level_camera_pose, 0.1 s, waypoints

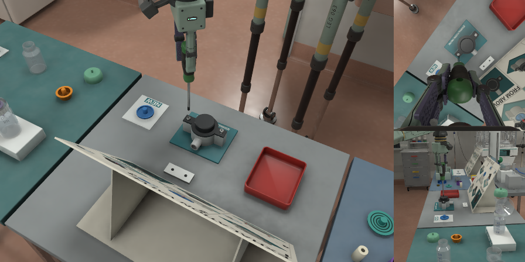R -9 491 601, 2 100 -2, 22 -2 -98, 31. Camera 734, 1 77 63, 100 -2 0
R498623400502600498522498402031

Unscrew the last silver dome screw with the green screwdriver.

R498627401501600498457498410021
